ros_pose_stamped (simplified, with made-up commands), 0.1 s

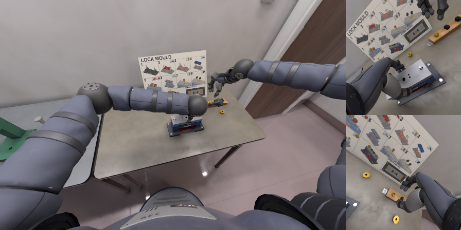R 620 -271 142, 0 0 -100, 99 17 0, 32, tips 15 23 124, 23 70 125, 7 71 125, -10 40 66, -21 39 60. L 492 -104 91, -1 -1 -100, -99 -17 1, 50, tips 15 -15 124, 24 -79 126, 6 -79 125, -10 -43 56, -22 -42 51. Camera 127 -6 565, 63 -5 -77, -7 -100 0
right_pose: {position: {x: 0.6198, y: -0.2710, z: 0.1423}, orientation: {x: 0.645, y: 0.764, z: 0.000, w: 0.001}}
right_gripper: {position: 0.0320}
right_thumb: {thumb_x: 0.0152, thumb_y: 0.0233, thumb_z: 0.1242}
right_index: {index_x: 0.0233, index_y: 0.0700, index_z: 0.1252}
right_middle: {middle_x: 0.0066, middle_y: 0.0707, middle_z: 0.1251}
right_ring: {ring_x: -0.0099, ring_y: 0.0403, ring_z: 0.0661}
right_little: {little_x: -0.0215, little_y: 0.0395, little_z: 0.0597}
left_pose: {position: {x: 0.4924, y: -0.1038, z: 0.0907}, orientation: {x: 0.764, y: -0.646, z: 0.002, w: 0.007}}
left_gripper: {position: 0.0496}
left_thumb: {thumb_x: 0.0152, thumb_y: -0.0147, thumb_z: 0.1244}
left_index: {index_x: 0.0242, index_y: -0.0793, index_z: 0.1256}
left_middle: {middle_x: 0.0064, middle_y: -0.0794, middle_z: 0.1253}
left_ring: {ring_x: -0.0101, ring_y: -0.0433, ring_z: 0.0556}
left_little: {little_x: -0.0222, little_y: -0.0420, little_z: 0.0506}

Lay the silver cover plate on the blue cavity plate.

right_pose: {position: {x: 0.6197, y: -0.2709, z: 0.1425}, orientation: {x: 0.645, y: 0.764, z: 0.000, w: 0.001}}
right_gripper: {position: 0.0323}
right_thumb: {thumb_x: 0.0153, thumb_y: 0.0232, thumb_z: 0.1242}
right_index: {index_x: 0.0233, index_y: 0.0701, index_z: 0.1252}
right_ring: {ring_x: -0.0100, ring_y: 0.0401, ring_z: 0.0669}
right_little: {little_x: -0.0210, little_y: 0.0397, little_z: 0.0594}
left_pose: {position: {x: 0.4926, y: -0.1039, z: 0.0875}, orientation: {x: 0.763, y: -0.646, z: 0.002, w: 0.007}}
left_gripper: {position: 0.0347}
left_thumb: {thumb_x: 0.0182, thumb_y: -0.0533, thumb_z: 0.1125}
left_index: {index_x: 0.0224, index_y: -0.0588, index_z: 0.1216}
left_middle: {middle_x: 0.0052, middle_y: -0.0588, middle_z: 0.1193}
left_ring: {ring_x: -0.0102, ring_y: -0.0435, ring_z: 0.0555}
left_little: {little_x: -0.0218, little_y: -0.0420, little_z: 0.0505}
